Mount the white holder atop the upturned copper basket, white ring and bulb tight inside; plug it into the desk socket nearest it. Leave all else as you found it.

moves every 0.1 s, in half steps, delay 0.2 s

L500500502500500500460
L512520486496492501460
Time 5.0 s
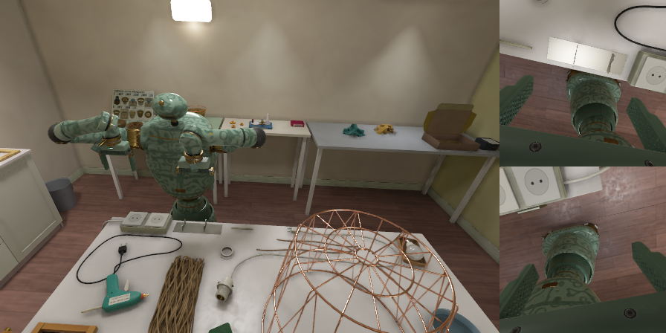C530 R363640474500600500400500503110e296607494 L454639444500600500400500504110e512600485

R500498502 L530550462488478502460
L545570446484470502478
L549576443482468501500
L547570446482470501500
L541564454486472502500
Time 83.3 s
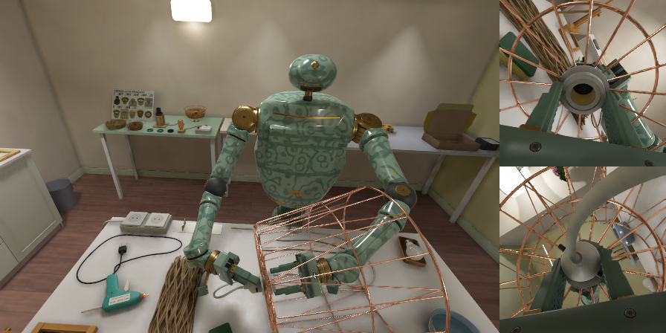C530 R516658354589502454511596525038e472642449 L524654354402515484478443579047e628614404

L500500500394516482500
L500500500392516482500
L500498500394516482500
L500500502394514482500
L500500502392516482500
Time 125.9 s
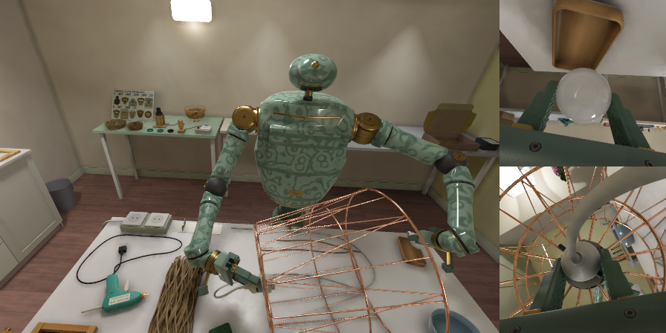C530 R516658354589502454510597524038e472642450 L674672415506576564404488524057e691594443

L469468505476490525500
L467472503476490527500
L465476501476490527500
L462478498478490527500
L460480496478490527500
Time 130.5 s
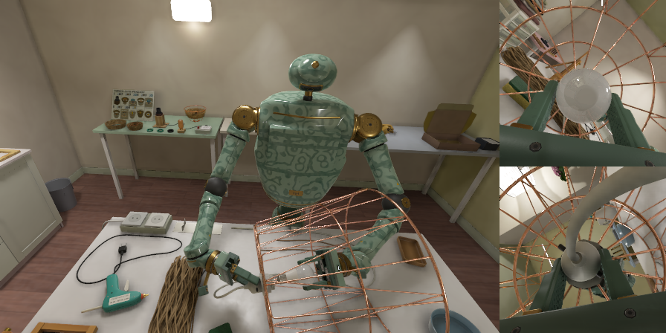C530 R516658354589502454510597524038e472642450 L545651357410482461480436575057e645637426

L490502499
L490502500
L490500500
L490500499
L488500498
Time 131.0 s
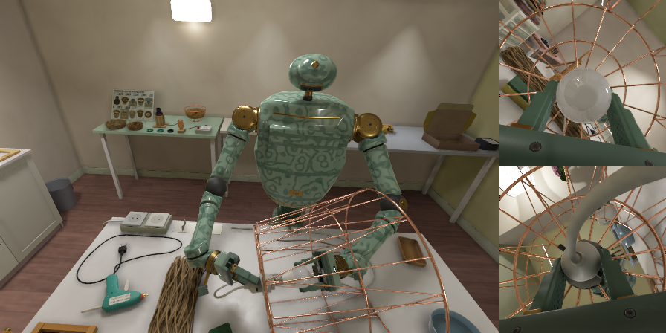C530 R516658354589502454510597524038e472642450 L542652356410482461480436575057e642638425

L488500498
L490500500
L490500500
L490502499
L490500499
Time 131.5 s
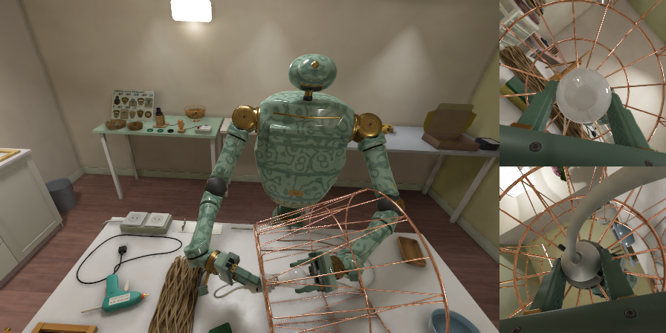C530 R516658354589502454510597524038e472642450 L539652356410482461480436575057e639638425

L502498502
hold
hold
hold
L500500500
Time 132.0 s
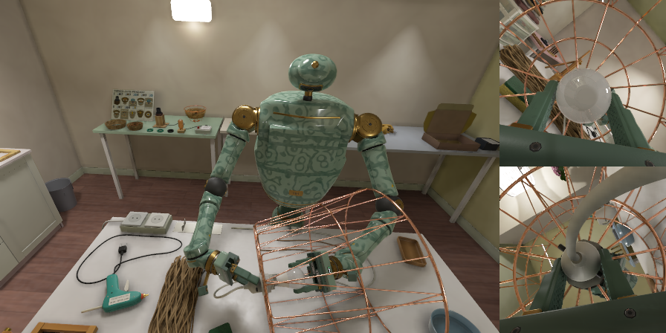C530 R516658354589502454510597524038e472642450 L538652356410482460480436574057e639638425

hold
L500500502498500498517
hold
L500500500500500500500
hold
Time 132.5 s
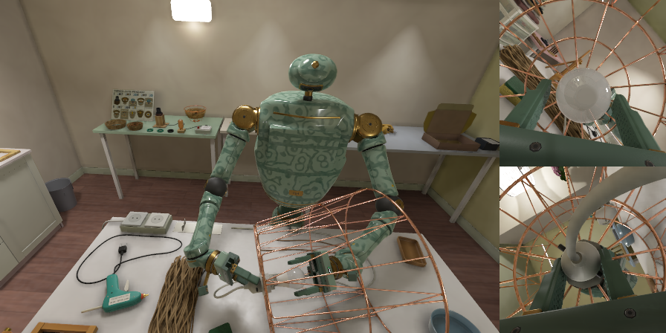C530 R516658354589502454510597524038e472642450 L538652356410482461480437575074e639638424

L500498502500502498500
L498498502503508490500
L498498502505516483500
L498498500505518479500
L498500500505518479500
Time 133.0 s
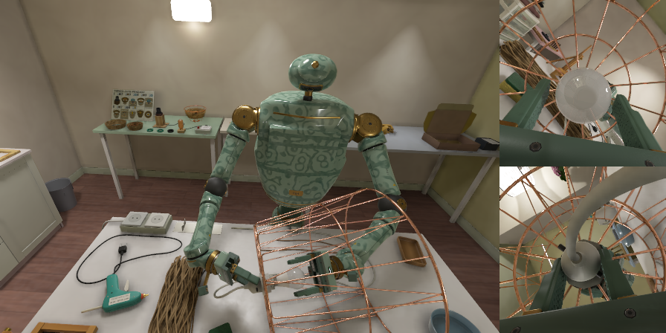C530 R516658354589502454510597524038e472642450 L538652356407489466480437575074e641633420

L498500502507520479500
L498500502508520477500
L498498502506518477500
L498500502505516481500
L500500502504510488500
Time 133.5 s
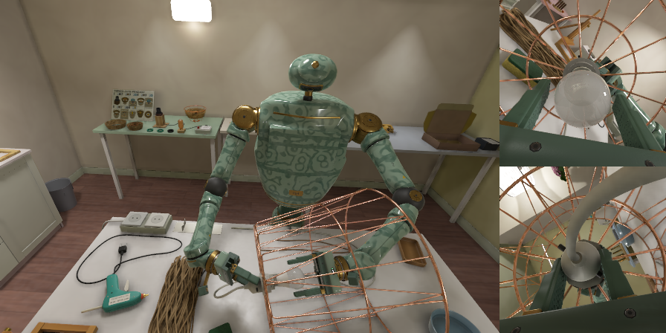C530 R516658354589502454510597524038e472642450 L537652356402512484480437575074e642617409

hold
hold
L500498500
L500498500490502499481
L500498500451508493500
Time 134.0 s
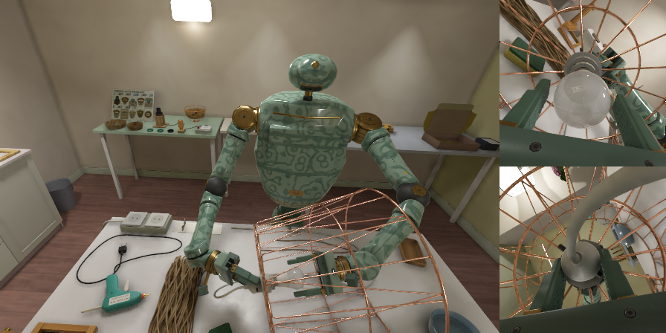C530 R516658354589502454510597524038e472642450 L537652356402516487480437575074e641613407

L500498502411516488500
L500498502393518486500
L500498502393518486500
L500498502393518486500
L499496504393520486500
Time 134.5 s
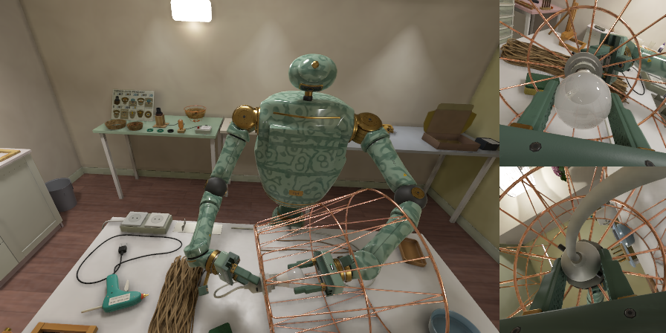C530 R516658354589502454510597524038e472642450 L537652355402516487488509599057e641618409

L501496504393520484500
L501498504393520484500
L501498504393520484500
L501498504393520484500
L501498504393520484500
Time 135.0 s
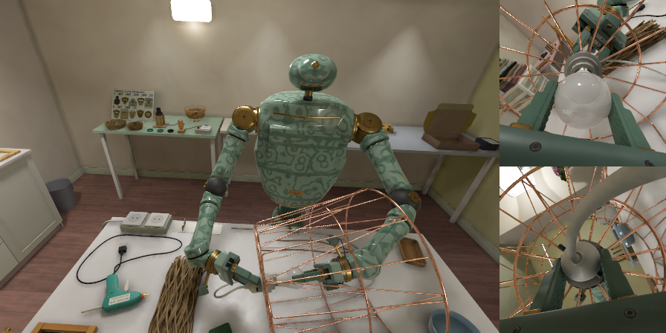C530 R516658354589502454510597524038e472642450 L537652355402515486508590543057e641624413

L502498502394520482500
L502498502392520482500
L502498500394518482500
L500500500393518484500
L500500500391518484500
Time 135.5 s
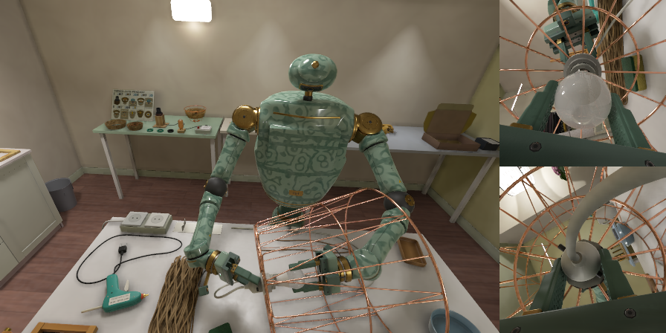C530 R516658354589502455510597524038e472642449 L537652356402515487520581445057e639629416

L502500502391518484500
L502498502393518484500
L502498500393518484500
L502498500391518485500
L502500502393518486500
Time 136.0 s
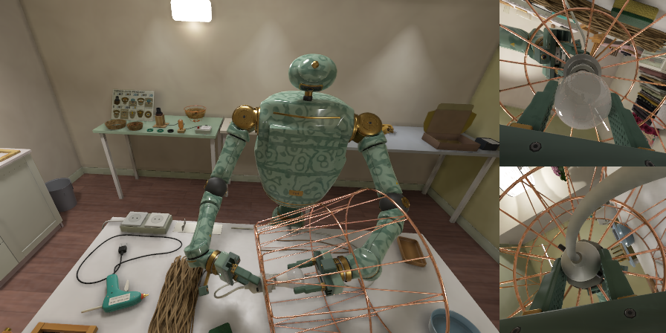C530 R516658354589502454510597524038e472642450 L537652355402516487512491401057e637632418

L502498502413516487500
L502500502492504499500
L502500502569490510515
L502498502603484514500
L502498502611484515500
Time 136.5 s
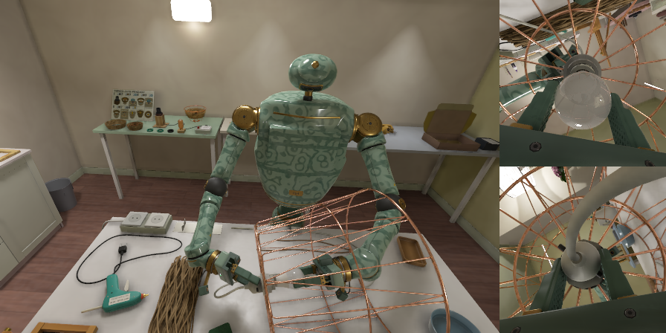C530 R516658354589502454510597524038e472642450 L537652355402515487506460409066e636634419

R500498502 L500498502611484515500
L500498502611482515500e508482487
L500500502609482516500
L500498500607482516500
L500500502607482514500
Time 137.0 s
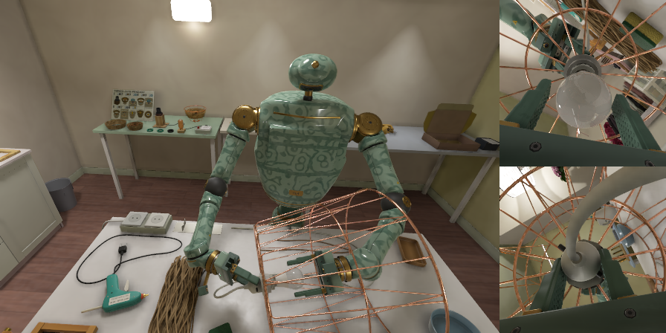C530 R516658354589502454510597524038e472642450 L537652356402515487520567428072e638630417

L500498500609482515500
L500498502607482514500
L500498502607482514500
L502500502607482514500
L502498500609482516500e506476485
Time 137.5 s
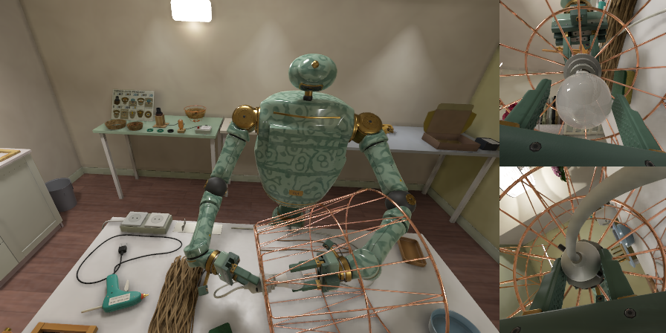C530 R516658354589502454510597524038e472642450 L537652356402516487514598513072e640626414

L500498500607482516500
L500498500607482514500
L500500502609484515500
L500500502609484515500
L500498502607482514500
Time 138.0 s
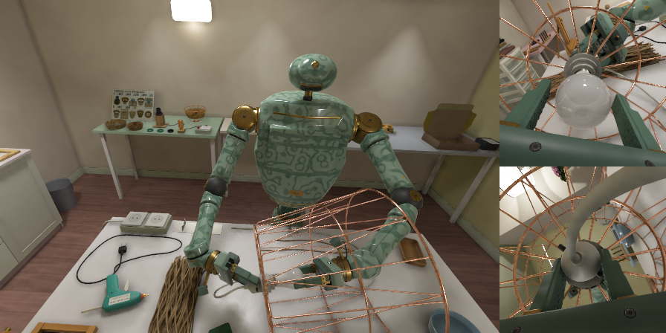C530 R516658354589502454510597524038e472642450 L537652355402516487494539592072e641620410

L502498502607482514500
L502498502609482516500
L500498500609482516500
L500500502607484514500
L500500502607484514500
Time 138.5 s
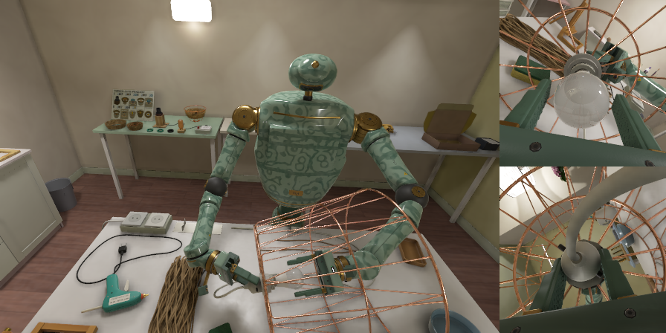C530 R516658354589502454510597524038e472642450 L537652355402515487480441578072e641614407

L500498500607482514500
L500498500587486513500
L500498502508500501500
L500498502429512489483
L500500502395516486500
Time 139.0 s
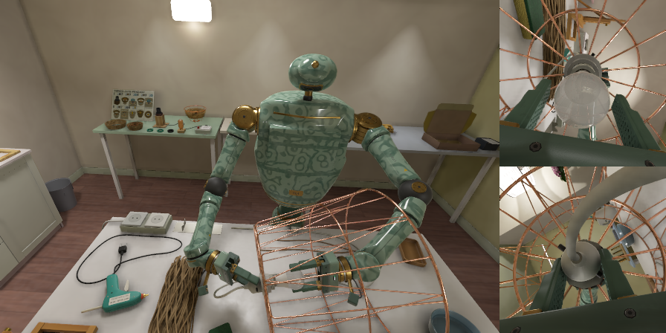C530 R516658354589502454510597524038e472642450 L537652355402516488482403519072e640609405

L500500502389518485500
L500498502391518485500
L500498502393518486500
L500498502393518486500
L500498502391520485500
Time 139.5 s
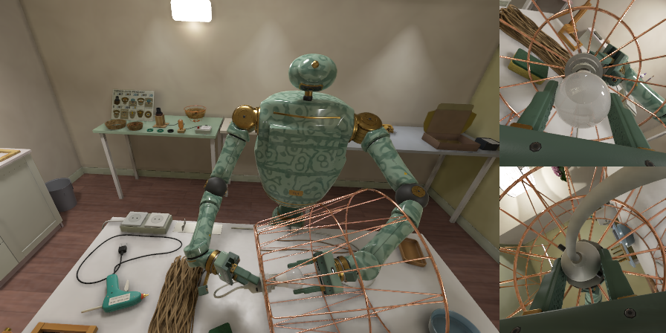C530 R516658354589502454510597524038e472642450 L537652355402516487482468593057e641616408

L500498502393520486500
L500498502395520486500
L499498504393520486500
L499498504393520484500
L499498504393520484500
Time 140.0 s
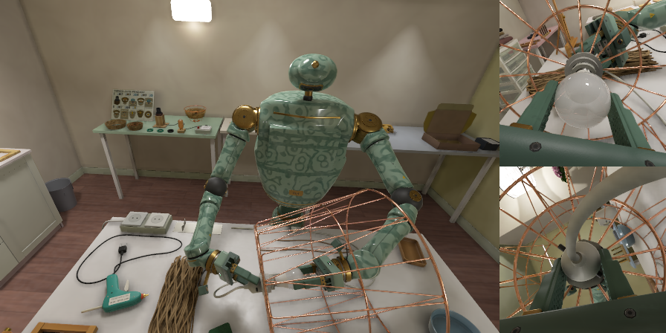C530 R516658354588502453510597524038e472642450 L537652355402515486500565576057e641622412

L499498504391522484500
L497498504394520482500
L500498502395520482500
L500500502392520482500
L500500502392518482500
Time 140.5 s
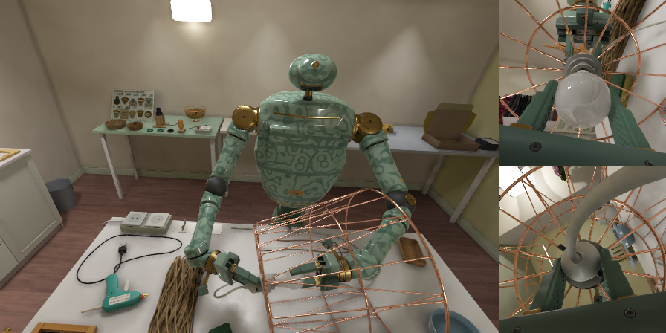C530 R516658354589502454510597524038e472642450 L537652355402515487517595473057e639628415

L500500502392518482500
R500500500500500500500 L500500500392518482500
L500500500393516484500
L500500500393516484500
L498498500391518484500
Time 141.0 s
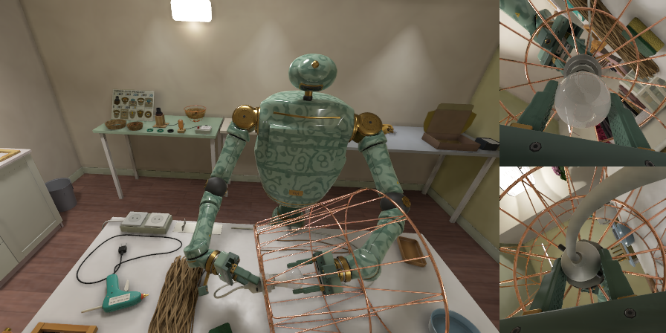C530 R516658354589502454510597524038e472642449 L537652356402515487517532407057e637631418

L498498500393518486500
L500498500393518486500
L500498502403516485500
L500498502443510491500
hold
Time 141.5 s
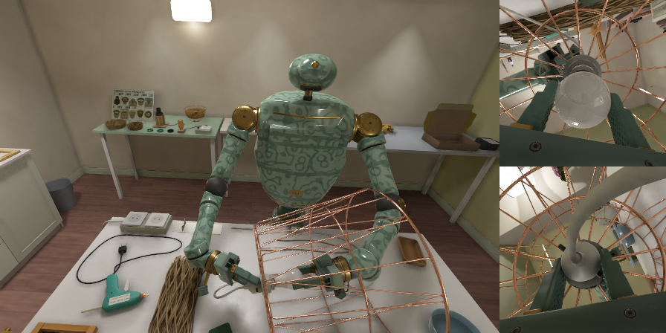C530 R516658354589502454510597524038e472642450 L536652355402516486501438422057e635634420

hold
L500498502508502501515
L500498502545496507500
L500498502587488511500
L502500500605482514500
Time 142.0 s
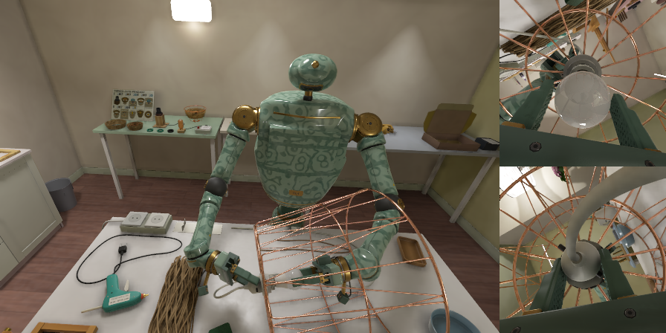C530 R516658354589502454510597524038e472642449 L536652355402515488503450413072e635634419

L502500500607482514500
L500500502607482514500
L500498502607482514500e512484490
L502498502609482516500
L502498500609482516500
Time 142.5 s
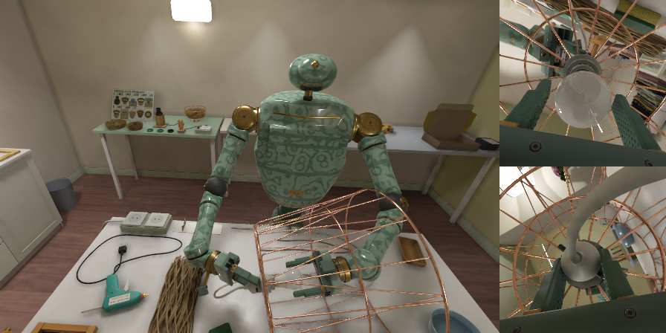C530 R516658354589502454510597524038e472642449 L536652355402516487518539410072e637631417

L500500502609482515500
L500498502607482514500
L500500502607482514500
L500498500607482514500
L500498500609482515500
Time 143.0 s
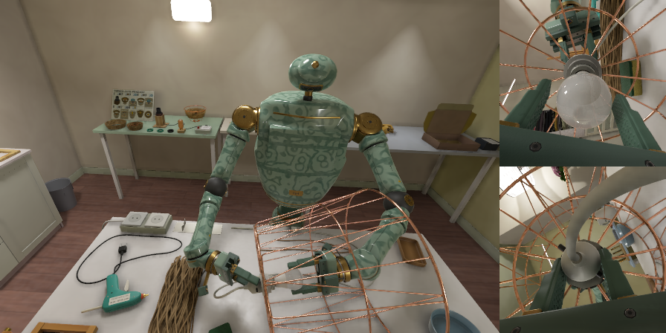C530 R516658354589502454510597524038e472642449 L536652355402516487517598491072e639627415

L502498502607482516500
L502500502605482514500
L500498502607484514500
L500498502607484516500
L500498500607482514500e502474484
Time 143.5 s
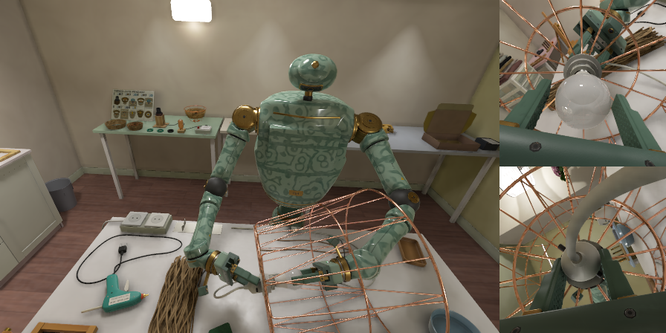C530 R516658354589502454510597524038e472642449 L536652355402516487499559581072e640622411

L500500500607482514500
L500500502607482514500
L502500502609482515500
L502498502609482516500
L500498502607484516500
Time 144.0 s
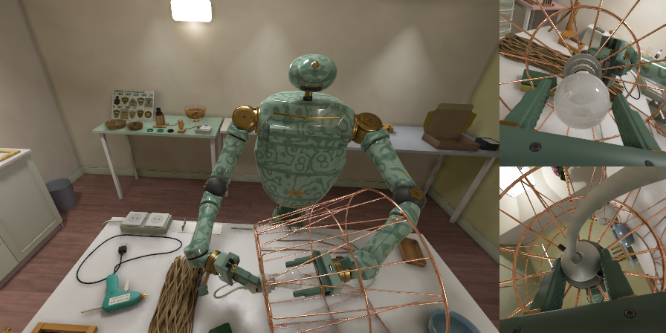C530 R516658354589502454510597524038e472642449 L536652355402516487482460590072e640616408

L500498502607484514500
L500498500605484514500
L500498502593484514500
R500498502 L500498502516498502500
L500500502435510490483
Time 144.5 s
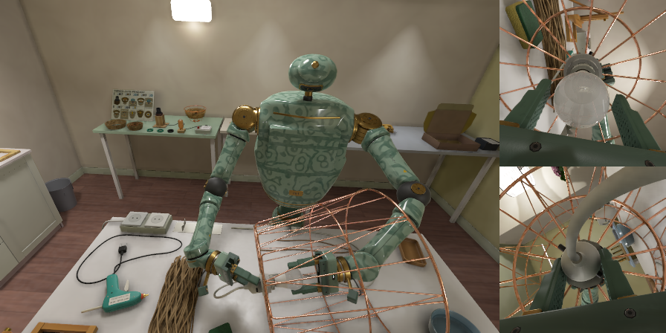C530 R516658354589502454510597524038e472642449 L536652355402516487483402514072e639610405

L500500502399516487500
L500498502393518486500
L498496500393518486500
L500498502391518485500
L500498502391518485500
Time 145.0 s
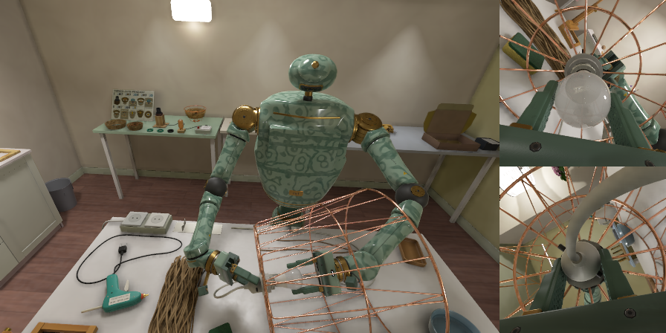C530 R516658354589502454510597524038e472642450 L536652355402516487480447583057e640615407

L500498502393518486500
L500498502393520486500
L500498502393520486500
L499498504391520485500
L499498504393520484500
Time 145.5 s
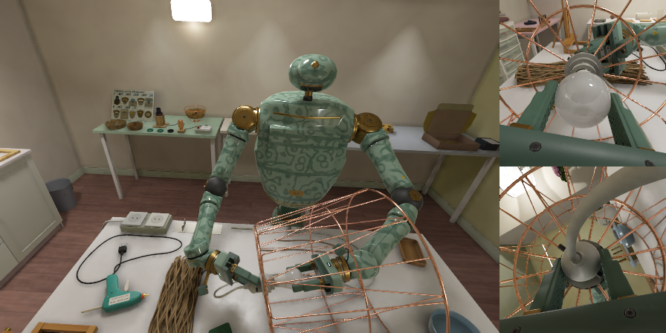C530 R516658354588502453510597524038e472642450 L536652355402516486497556583057e640622411

L499498504395520484500
L499498504393522484500
L499498504394520482500
L500498502392520482500
L500500502394520482500
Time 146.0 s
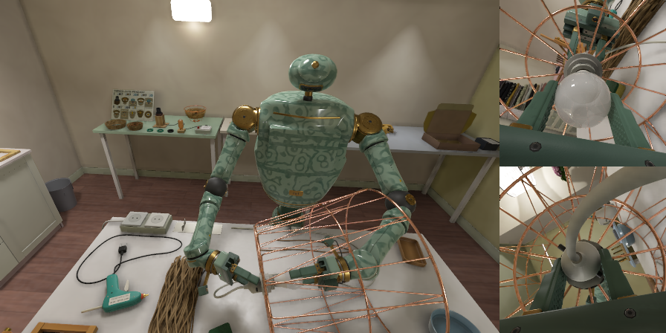C530 R516658354589501454511597524038e472642450 L536652355402515486514599506057e639627415

L500500500392518482500
L498500500394518482500
L498500500394518482500
L500500500391516484500
L500500500391516484500
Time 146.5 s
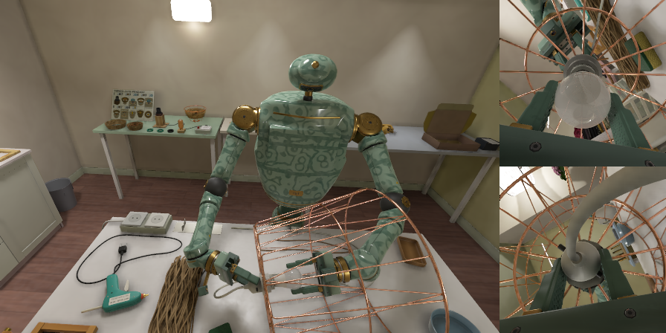C530 R516658354589502454510597524038e472642449 L536652355402515488518553417057e636631417

L500498500393516484500
L500498500393518486500
L500498500391518485500
R500498502 L500498500407516488500
L500498500482504497500
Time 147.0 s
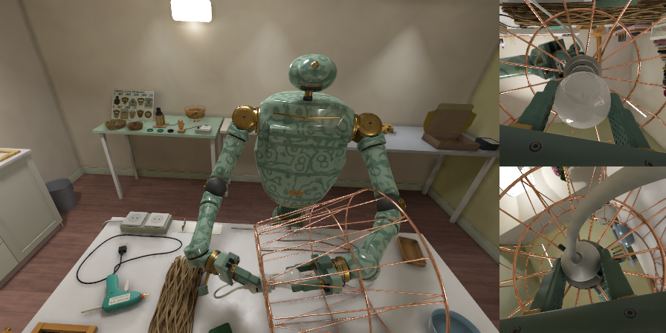C530 R516658354589502454510597524038e472642450 L536652355402516487504454411057e635634419

L500498502564490508515
L500498502601484513500
L500500502607482514500
L500500502609482515500e510484489
L502498502607482516500
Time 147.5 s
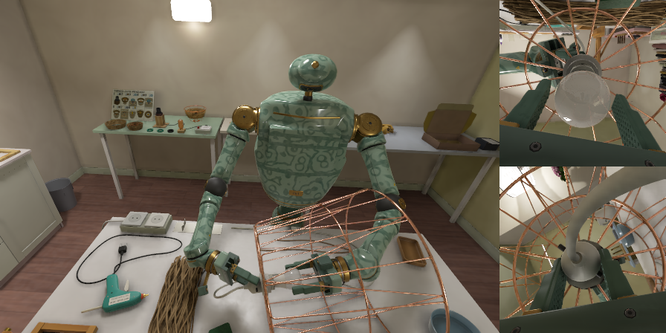C530 R516658354589502454510597524038e472642450 L535652355402516487513499401072e635633418

L502500500607482516500
L500500500607482514500
L500498502607482514500
L500498502607482514500
L500500502607482514500
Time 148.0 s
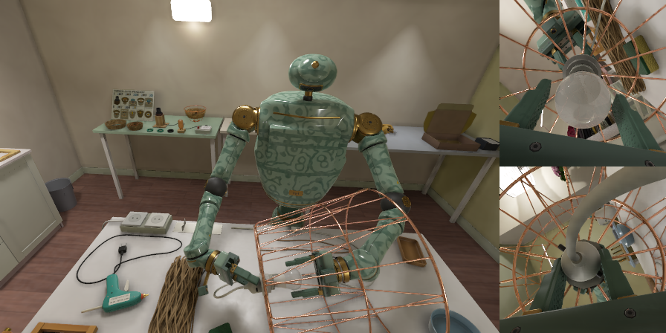C530 R516658354589502454510597524038e472642450 L535652355402516487520585452072e637629416

L502498500609482515500
L502498502609482516500
L500498502607482516500
L500500502607482514500
L500500500601484513500
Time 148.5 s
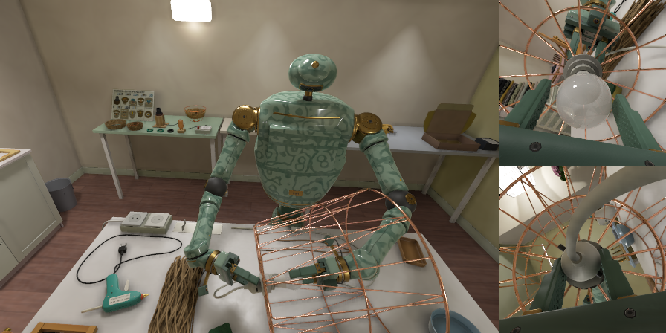C530 R516658354589502454510597524038e472642450 L535652355402515487507586550072e639625413

L500500502561490509500
L500498502520496503500
L502498502502500500500
hold
hold
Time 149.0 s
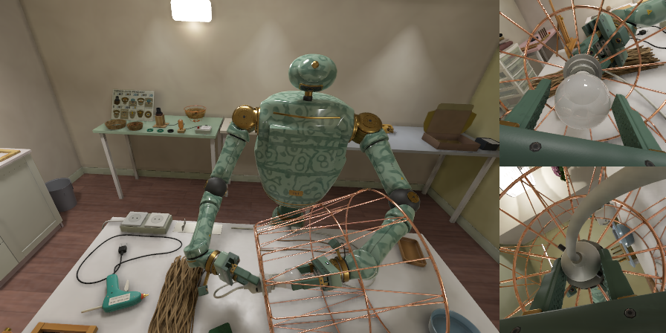C530 R516658354589502454510597524038e472642450 L536652355402516487497552585072e639622411

L500500500455508493482
L500500500409516486500
L500500502393518486500
L500498502393518486500
L498498502391518484500
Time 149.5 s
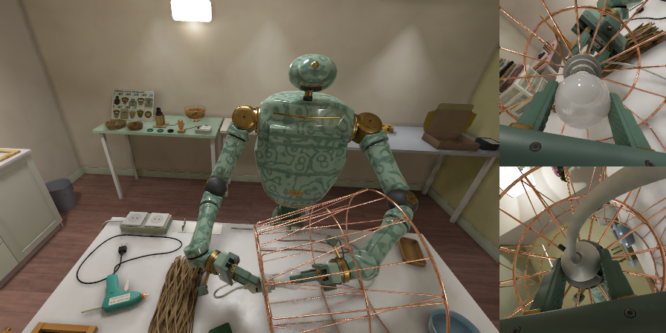C530 R516658354589502454510597524038e472642450 L536652355402515487508589546057e639625413

L498498502397516484496
L500498502423512488500
R502498502500498500500 L500498500449510490500
L500498500461508492500
L500498500464506495500
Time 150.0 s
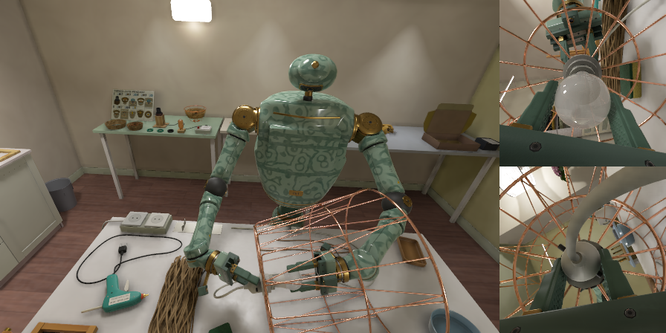C530 R516658354589502454510597524038e472642449 L535652355402515488518593467057e637629416

L500498500464504495500
L500498500462504494500
L500498500462506494500
L500498500466506495500
L498498500474504496500
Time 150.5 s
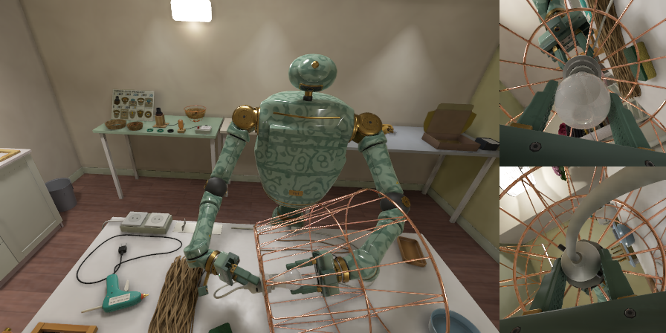C530 R516658354589502454510597523038e472642449 L535652355402515488520575437057e637630416

R500498502502498500500 L500498502502500500500
hold
R500498500
hold
hold
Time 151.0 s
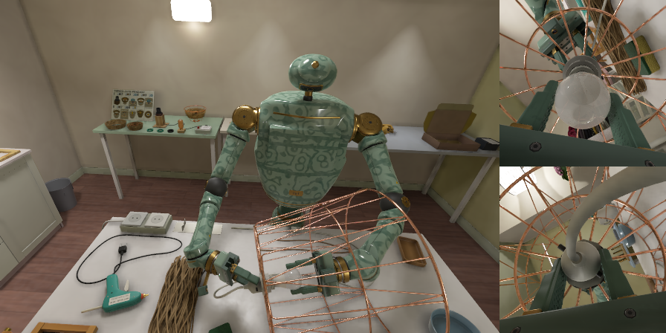C530 R516658354589501454510597522038e472642449 L535652355402516488520573435057e636630416

L500500502492502499500
L500500502486502498500
L502500502482504497500
L502500502482504497500
L500500502484502498500
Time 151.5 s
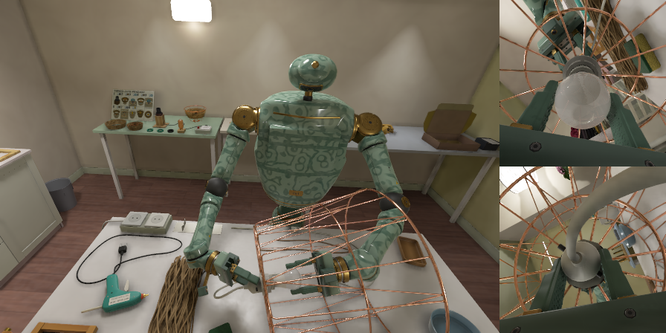C530 R516658354589499454511598519038e473642449 L535652355402515488520570431057e636630416

R500498502510498501500 L500500502486502498515
hold
hold
L500498500
hold
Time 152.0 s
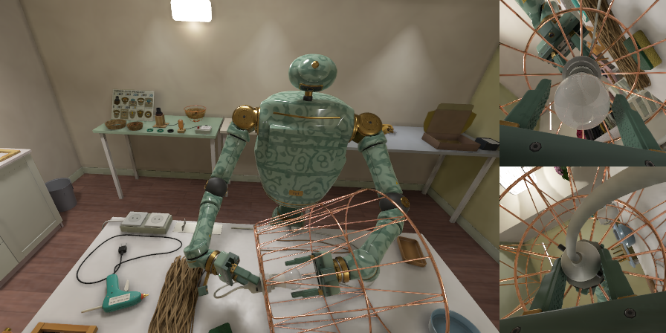C530 R516658354589501454510597523038e472642449 L535652355402516488520566427072e636631417

hold
hold
L537492508484502500500
L575486513470504497500
L595484514464506495500
L597484515464508495500
